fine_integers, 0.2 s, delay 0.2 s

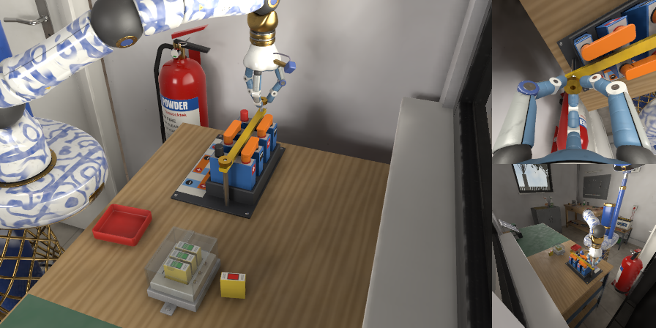R 538 347 157, 0 0 -100, -84 -54 0, 23, tips 0 -20 146, 17 9 145, -17 8 146. Base. Camera 825 -586 692, -26 75 -61, 94 33 0
53756,34690,15665,-27536,15071,-12,2259,0,-2048,14584,1652,901,14530,-1657,845,14554,0,0,0

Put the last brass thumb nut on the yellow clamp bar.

53740,34711,14225,-27538,15064,-7,783,0,-517,13869,152,-200,13730,-45,-418,13473,-1,11,1
